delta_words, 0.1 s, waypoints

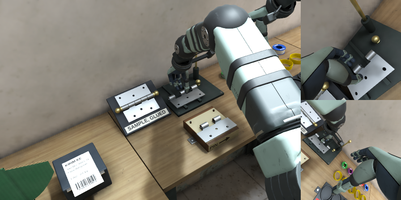R 240 389 666, 0 100 0, -50 0 87, 81, tips 13 -10 103, 18 89 104, 3 90 105, -11 90 102. L 51 600 756, 13 97 -22, 49 -26 -83, 32, tips 13 -17 105, 20 -62 106, 5 -61 105, -8 -34 55. Base. Camera 646, -7 65 76, 99 10 0

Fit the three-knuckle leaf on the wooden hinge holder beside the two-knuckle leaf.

R left 1 tipaway 0 L down 9 cw 1 close 5t500499500i500503500m500503500r500500500 B500500500
